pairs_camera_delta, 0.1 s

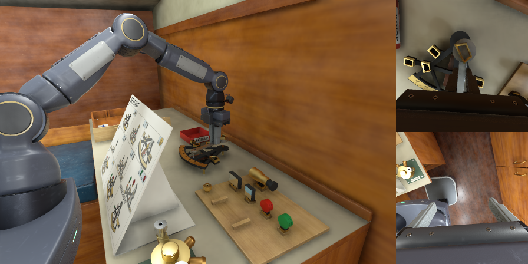R -58 25 -33, 3 94 34, 19 33 -92, 110. L 64 31 845, 1 94 34, 65 26 -72, 15. Base. Camera 406, -3 -94 -34

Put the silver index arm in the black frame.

R: position x=+0 y=+0 z=+0 | L: position x=-1 y=+4 z=+16 rotation rx=+0.2 ry=+3.0 rz=+0.6 grip=-15 | base forward=+0 left=+0 turn_left=+0.0
